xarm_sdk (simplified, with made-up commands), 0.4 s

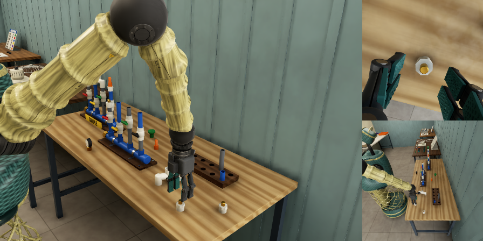R 494 -507 81, 1 1 -100, -17 -99 -1, 60. Base. Camera -257 -1084 720, 74 57 -36, 62 -78 3
arm.set_servo_cartesian([494.2, -507.5, 80.6, -179.6, -0.2, -9.6])
arm.set_gripper_position(456)
base.move(0.0, 0.0, 0.0)

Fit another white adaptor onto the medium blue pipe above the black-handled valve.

arm.set_servo_cartesian([495.1, -509.5, 58.3, -179.7, -0.3, -9.6])
arm.set_gripper_position(365)
base.move(0.1, 0.0, 0.0)
